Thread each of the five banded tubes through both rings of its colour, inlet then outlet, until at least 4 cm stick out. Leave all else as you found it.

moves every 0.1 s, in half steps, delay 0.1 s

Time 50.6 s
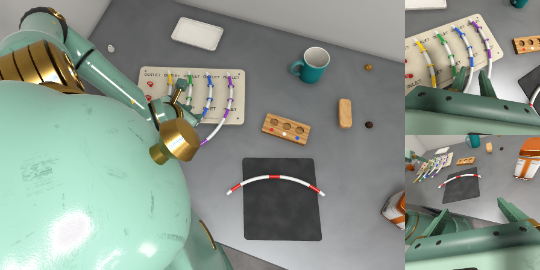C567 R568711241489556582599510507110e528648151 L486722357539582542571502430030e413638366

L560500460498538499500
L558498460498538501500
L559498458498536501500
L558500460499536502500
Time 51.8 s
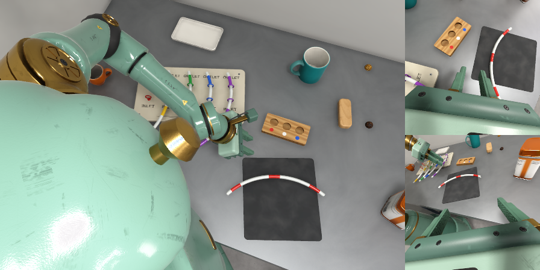C567 R568711241489556582599510507110e528648151 L524722330555584499497501400030e440645367

L580518447500514500500
L571518451500506500500
L558516460
L543512472
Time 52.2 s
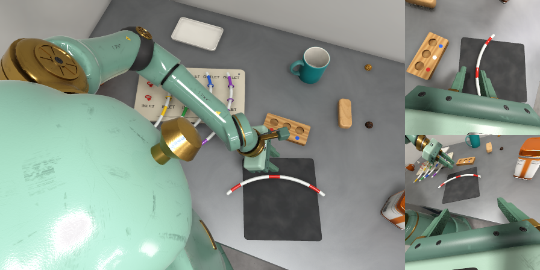C567 R568711241489556582599510507110e528648151 L541726319554584491484500401030e457649361

L530508481
L515506490
L505502495
hold
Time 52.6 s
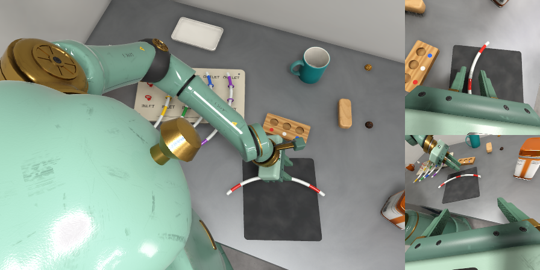C567 R568711241489556582599510507110e528648151 L548728315554584491484500401030e464652356

hold
L500520500
L501540498
L501548496
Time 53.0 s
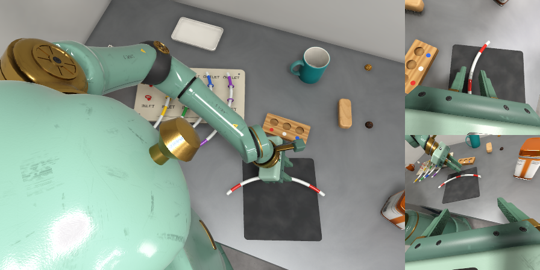C567 R568711241489556582599510507110e528648151 L549731315554584491484500401030e465652355

L501544498
L498532499
L498520499
L498510499
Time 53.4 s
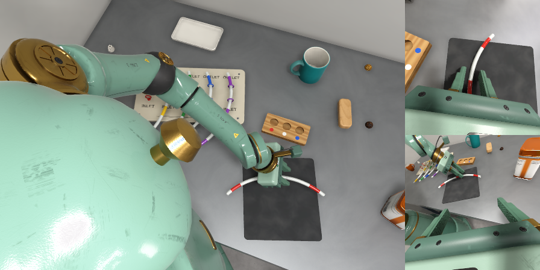C567 R568711241489556582599510507110e528648151 L549740314554584491484500401030e466655350

hold
L499500502
L499500502500500500470
hold
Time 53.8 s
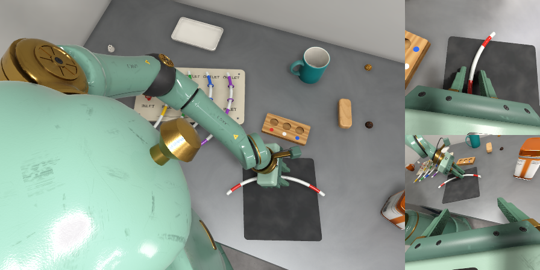C567 R568711241489556582599510507110e528648151 L549741314554584491484500401030e466656349

hold
hold
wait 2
L500472500
L500442500
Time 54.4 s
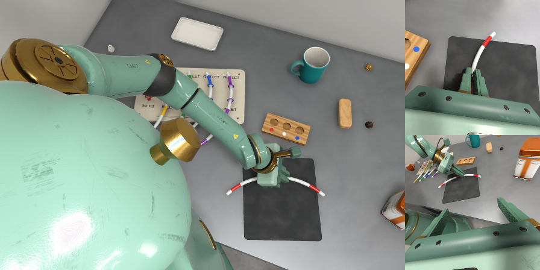C567 R568711241489556582599510507110e528648151 L549740314554584491484500401008e467656349

L498416501
L493400502
L468404510500496500500
L440422521501490498500
